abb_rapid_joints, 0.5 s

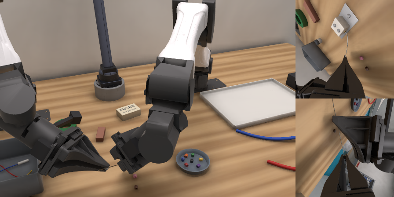R joints 11 2 137 -15 56 42, 413 -113 82, 57 67 -47, -7 61 79, 7. L joints 37 50 59 63 50 -19, 368 -55 34, -31 -57 -76, 76 34 -56, 0. Camera 844 -180 490, -81 30 -51, 35 94 0
T_ROB_R: MoveAbsJ [10.6,2.2,137.2,-14.8,56.3,42.2], vmax, fine, tool0;
T_ROB_R: g_MoveTo 6.8;
T_ROB_L: MoveAbsJ [37.0,49.9,59.2,63.4,49.9,-18.9], vmax, fine, tool0;
T_ROB_L: g_MoveTo 0.0;

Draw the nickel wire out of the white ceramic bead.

T_ROB_R: MoveAbsJ [6.0,3.8,129.8,-7.5,52.6,39.0], vmax, fine, tool0;
T_ROB_R: g_MoveTo 3.2;
